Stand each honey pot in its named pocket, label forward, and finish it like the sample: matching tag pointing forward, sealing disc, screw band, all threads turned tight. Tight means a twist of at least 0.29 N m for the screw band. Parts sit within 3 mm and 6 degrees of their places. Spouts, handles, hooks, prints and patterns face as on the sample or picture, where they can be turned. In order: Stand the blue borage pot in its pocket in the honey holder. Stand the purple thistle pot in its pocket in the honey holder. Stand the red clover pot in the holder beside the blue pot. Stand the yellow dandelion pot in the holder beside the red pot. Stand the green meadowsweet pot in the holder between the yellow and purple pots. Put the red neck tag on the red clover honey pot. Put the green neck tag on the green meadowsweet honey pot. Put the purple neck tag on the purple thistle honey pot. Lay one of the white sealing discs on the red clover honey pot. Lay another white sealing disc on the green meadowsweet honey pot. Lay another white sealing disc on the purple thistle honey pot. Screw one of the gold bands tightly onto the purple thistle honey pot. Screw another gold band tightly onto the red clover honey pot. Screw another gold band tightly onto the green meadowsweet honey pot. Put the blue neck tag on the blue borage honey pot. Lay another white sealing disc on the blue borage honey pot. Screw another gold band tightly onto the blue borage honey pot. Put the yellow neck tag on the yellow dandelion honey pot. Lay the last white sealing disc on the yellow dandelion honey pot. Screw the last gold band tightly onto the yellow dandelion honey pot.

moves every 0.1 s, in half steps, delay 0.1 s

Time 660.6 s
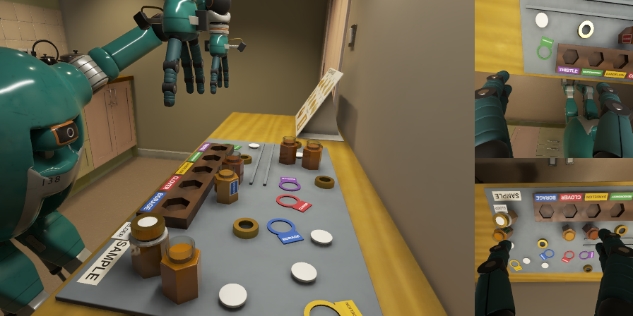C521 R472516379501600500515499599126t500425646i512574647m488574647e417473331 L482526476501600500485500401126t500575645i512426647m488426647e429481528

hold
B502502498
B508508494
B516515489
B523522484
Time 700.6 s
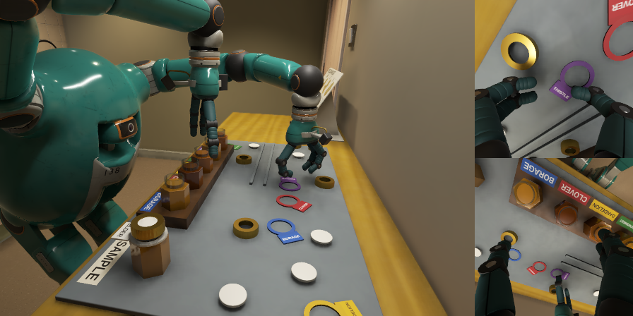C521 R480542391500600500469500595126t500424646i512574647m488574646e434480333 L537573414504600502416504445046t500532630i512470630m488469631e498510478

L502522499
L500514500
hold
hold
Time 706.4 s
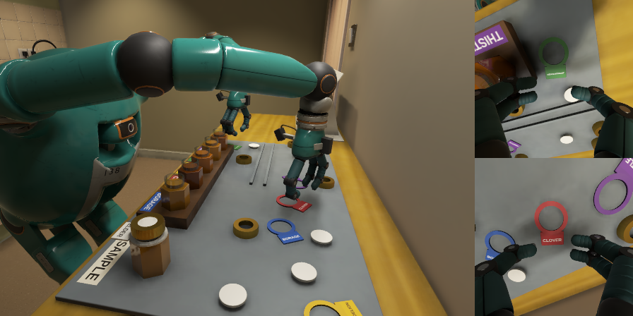C521 R534569384501600501565499576046t500468630i512531630m488530631e462504362 L496566480499600499551501586046t500532630i512470630m488469631e473494550

L499518503500482500500
L500506500
hold
hold
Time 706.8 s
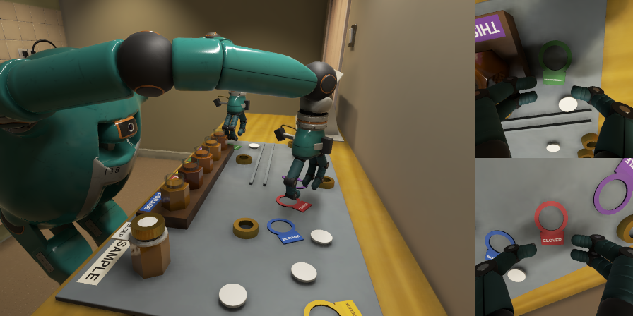C521 R534569384501600501565499576046t500468630i512531631m488531631e462504362 L496569481499600499541502591046t500532630i512470630m488469631e472495551

R499514498500502500500
R498528496
R498538496
R499536498
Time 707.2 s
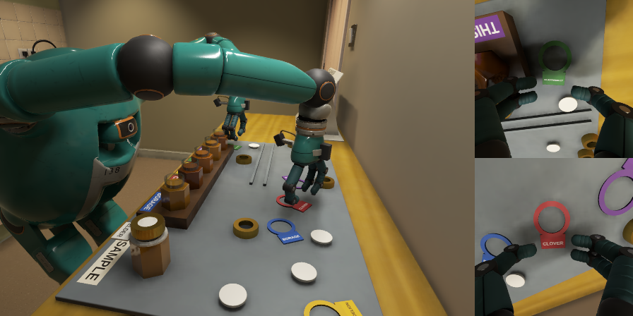C521 R533573383501600501566499575046t500468630i512531631m488531631e462505361 L496569481499600499541502591046t500532630i512470630m488469631e472495551

R500526500
R500516500
hold
hold
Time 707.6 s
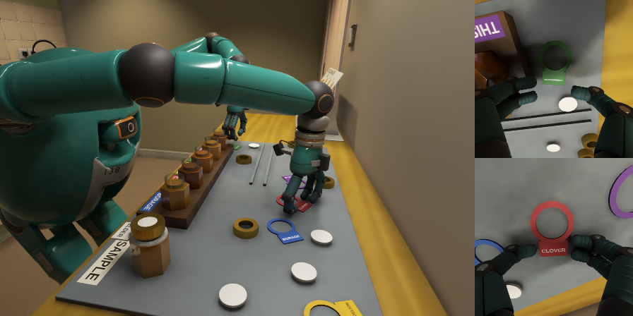C521 R533578383501600501566499575046t500468630i512531631m488531630e463508361 L496569481499600499541502591046t500532630i512470630m488469631e472495551

hold
R500506500t500504500i500495500m500495500
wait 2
R499504498t500505500i500495500m500495500
Ri500495500m500495500
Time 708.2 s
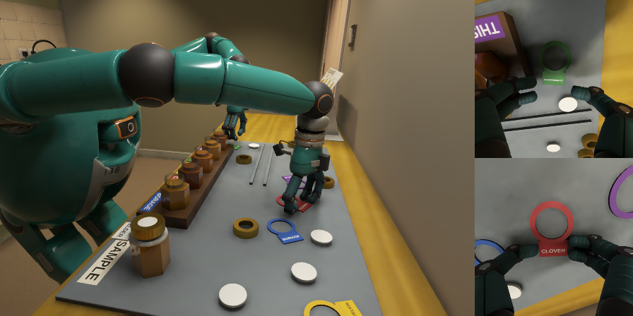C521 R533578383501600501566499575040t500470629i512527630m488527630e463508361 L496569481499600499541502591046t500532630i512470630m488469631e472495551

Rt500504500i500495500
Rt500499500i500499500m500500501
R500504500t500502499i500498499m500499500
R500502500
R500498500t500504499i500497499m500497499
R500492500
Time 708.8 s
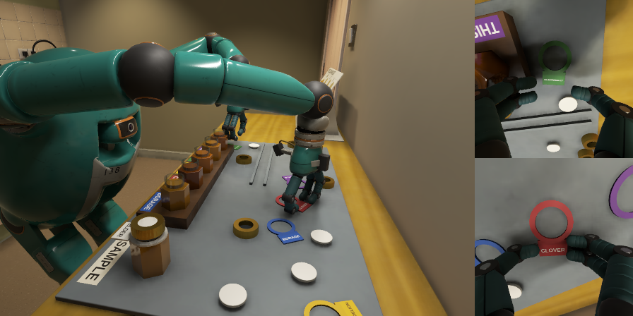C521 R533578383501600501566499575035t500472629i512524630m488524630e463508360 L496569481499600499541502591046t500532630i512470630m488469631e472495551

R500486500
R498472501500492500500t500505498m500496499
R492460502500480500500i500496499
R473450504500452500500t500506498
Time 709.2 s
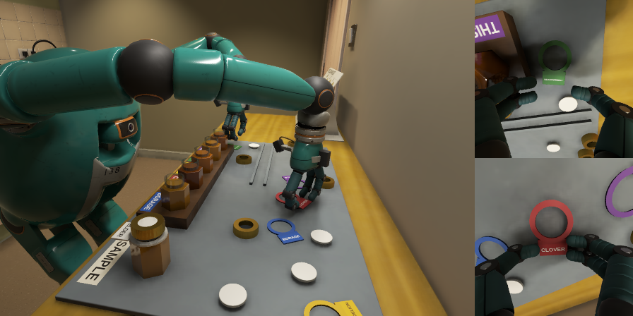C521 R533575383501600501564499577035t500472629i512524630m488524630e462506360 L496569481499600499541502591046t500532630i512470630m488469631e472495551

R454444507500422500500
R444450509500408500500t500507497i500494498m500494498
R441460511501406502500
R439468512501404502500e470470461
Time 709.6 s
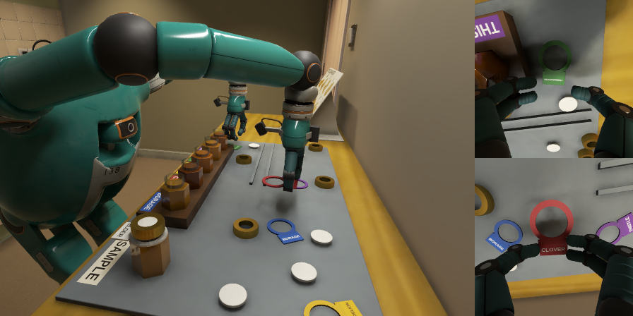C521 R525563385501600501519499598035t500473630i512524631m488524631e457498353 L496569481499600499541502591046t500532630i512470630m488469631e472495551

R439472512501404502500t500508497i500493498m500493498
R438476510501404502500
R438478510501404502500
R441482511501404502500
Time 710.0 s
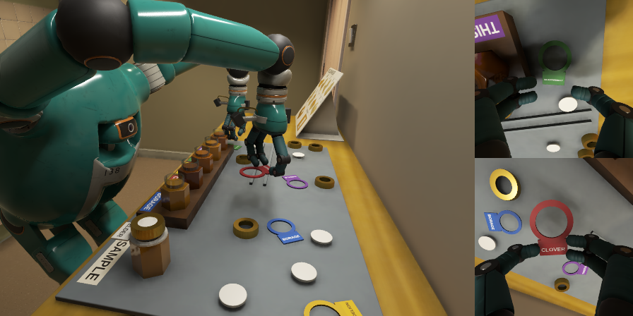C521 R511557387500600501450499586035t500472630i512524631m488524631e451493344 L496569481499600499541502591046t500532630i512470630m488469631e472495551

R441484511501404502500
R441486511501404502500
R441486511501404502500e476492474
R439486512501404502500e478492477
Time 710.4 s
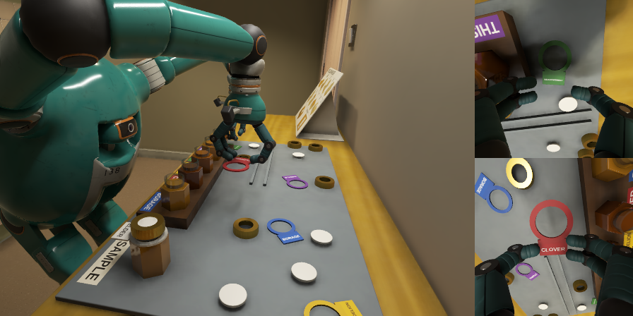C521 R498554390499600500405499532035t500472630i512524631m488524631e446492338 L496569481499600499541502591046t500532630i512470630m488469631e472495551

R437488513501404502500e480498478
R436492511501404502500e482504477
R435492512501404502500e483502479
R433494513501404502500e484502481
